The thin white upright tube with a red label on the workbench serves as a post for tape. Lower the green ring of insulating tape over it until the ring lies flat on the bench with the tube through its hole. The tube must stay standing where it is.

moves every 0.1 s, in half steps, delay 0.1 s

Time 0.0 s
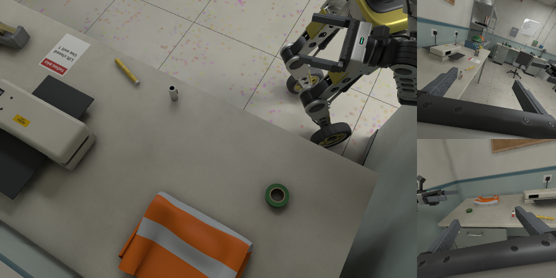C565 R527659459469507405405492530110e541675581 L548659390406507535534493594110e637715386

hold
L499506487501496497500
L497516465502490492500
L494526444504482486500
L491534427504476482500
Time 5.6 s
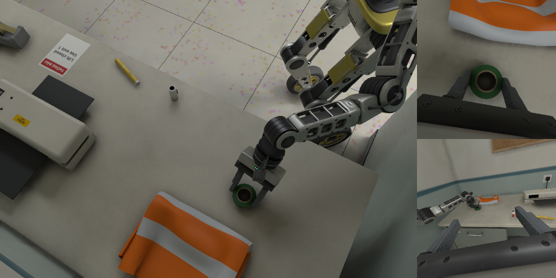C565 R527659459469507405405492530110e541675581 L512722311463580452421500562060e598686366

L500480500
L499456503
L492432511500502500500
L485422522500506500500
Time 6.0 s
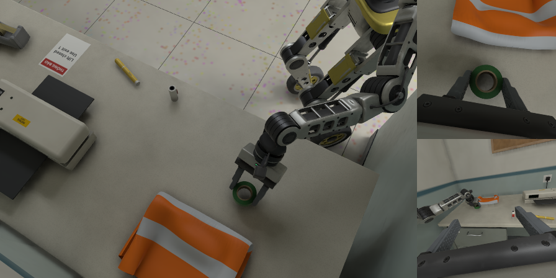C565 R527659459469507405405492530110e541675581 L511713312462580453422500562060e597683365

L474424540500512500500
L460434556502516499500
L450454571502520499500
L446474580500522500500
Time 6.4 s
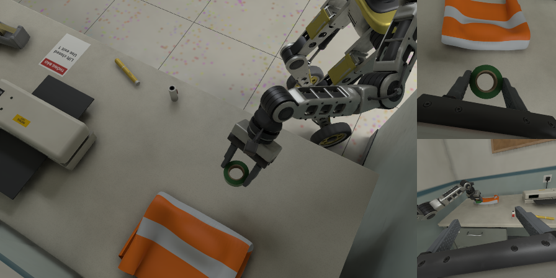C565 R527659459469507405405492530110e541675581 L503699324458580458430500571060e592679366

L444488584500522500500
L442496585500522500500
L443498587501524502500
L445500586501526502500
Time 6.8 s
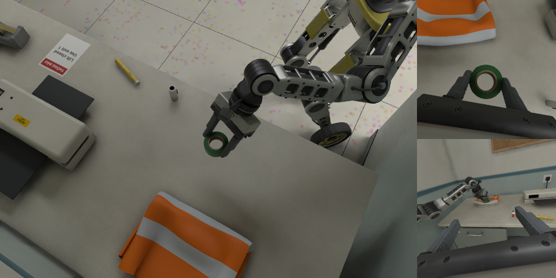C565 R527659459469507405405492530110e541675581 L490697343451580466443500582060e584679371

L445500586500526500500e461504533
L443500587500524500500
L443500587500522500500
L445500586501522502500
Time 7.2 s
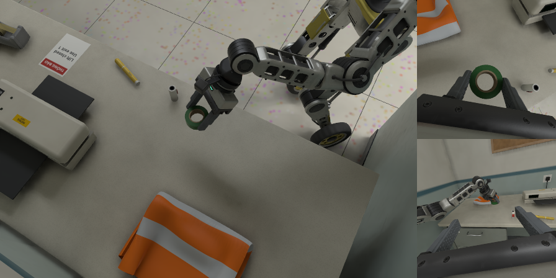C565 R527659459469507405405492531110e541675581 L478697362445580476460500591060e575679378

L445500586501522502500
L445502583500520500500
L448508579500516500500
L454514574500512500500
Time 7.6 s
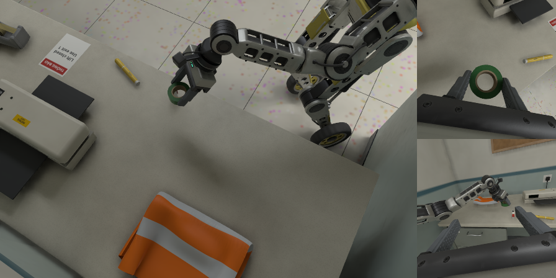C565 R527659459469507405405492531110e541675581 L465698381442580484474500596060e566676388

L467518552500508500500
L482522529
L492514511e497498504
Le502496495
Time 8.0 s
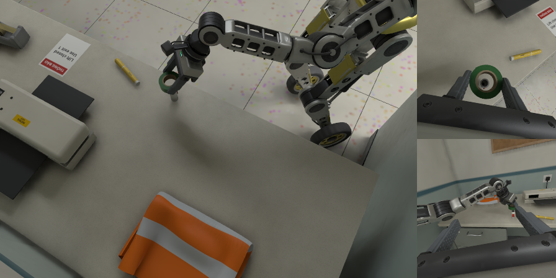C565 R527659459469507405405492530110e541675581 L460702389442580487477500597060e563676393

hold
hold
L503514501
L503528501
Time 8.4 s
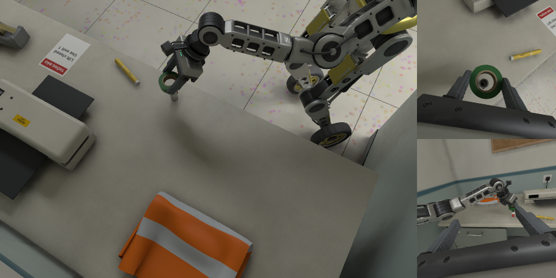C565 R527659459469507405405492530110e541675581 L461703389442580487477500597060e563676392

L502534499
L500534500
L501538502
L501544502
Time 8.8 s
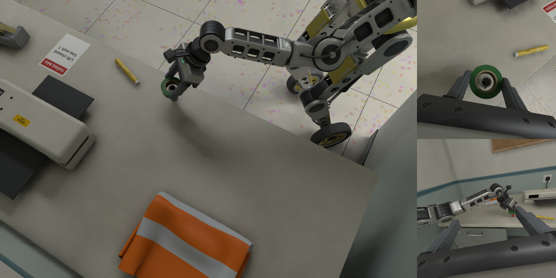C565 R527659459469507405405492530110e541675581 L461711389442580486477500597060e564679393

L500548500
L500544500
L500536500
L500524500
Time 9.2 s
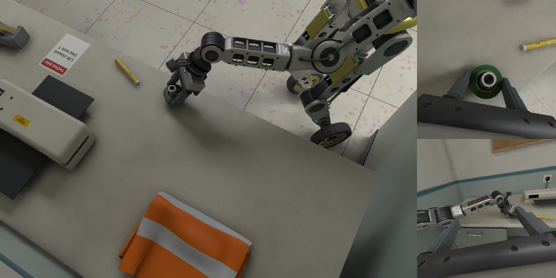C565 R527659459469507405405492530110e541675581 L461721389442580487477500597060e565683394

L500512500
hold
hold
hold
L500502500500500500540
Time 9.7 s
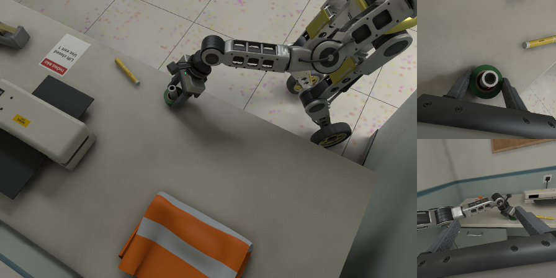C565 R527659459469507405405492530110e541675581 L461722389442580486477500597060e565683394

L500502500500500500540
L500500500500500500535
hold
hold
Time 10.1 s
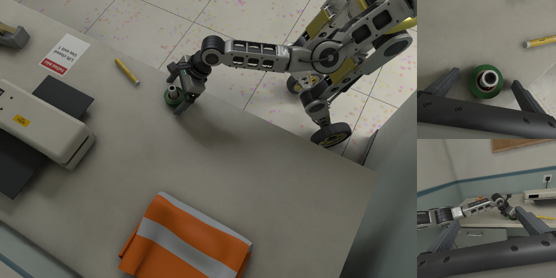C565 R527659459469507405405492530110e541675581 L461722389442580486477500597110e565683394

hold
L500496500
L503482501
L507464501
L515444503
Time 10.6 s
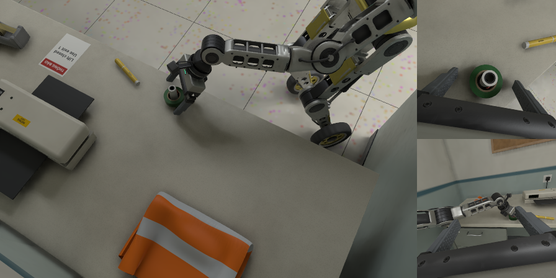C565 R527659459469507405405492530110e541675581 L461720389442580486477500597110e566683393

L524428507
L536420507
L543422511
L547432510502500499500e516496475
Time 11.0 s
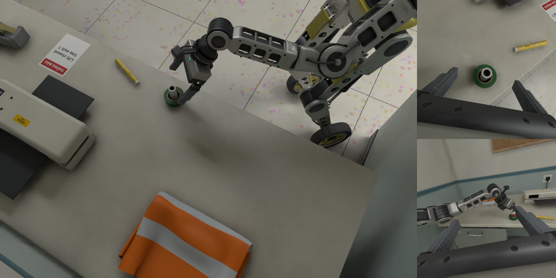C565 R527659459469507405405492530110e541675581 L468704390441580486477500597110e569680386

L547442510
L537458509
L526472506
L512488505
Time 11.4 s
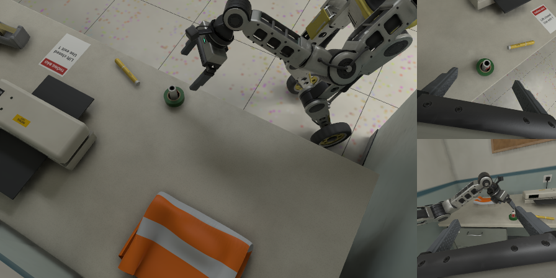C565 R527659459469507405405492530110e541675581 L477692392441580486477500597110e572680382

L503498501
hold
hold
L500500500
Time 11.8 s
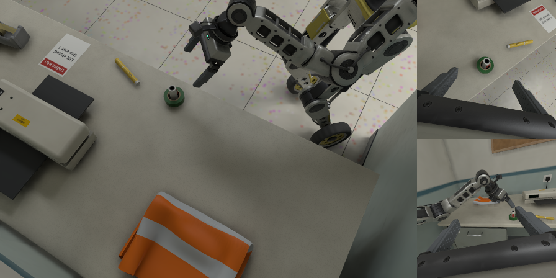C565 R527659459469507405405492530110e541675581 L478691393442580487477499597110e572680382

hold
hold
hold
hold
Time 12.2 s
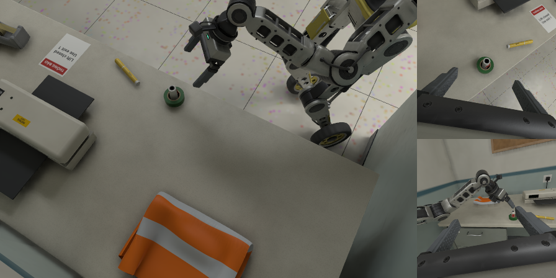C565 R527659459469507405405492530110e541675581 L478691393442580487477499597110e572680382

hold
hold
hold
hold
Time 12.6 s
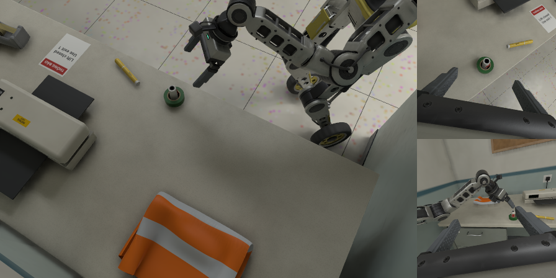C565 R527659459469507405405492530110e541675581 L478691393442580487477499597110e572680382

done
